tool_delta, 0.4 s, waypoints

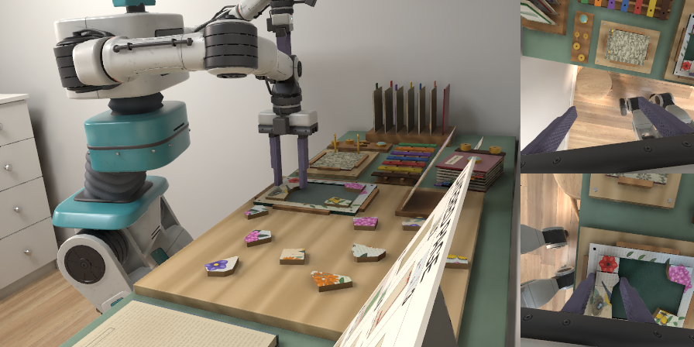R 46 361 1089, 0 100 0, 89 0 -46, 52. L 65 149 1451, 0 100 0, -15 0 -99, 128. Base. Camera 1203, -2 30 96, 100 7 0

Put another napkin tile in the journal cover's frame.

R496505480500500509506
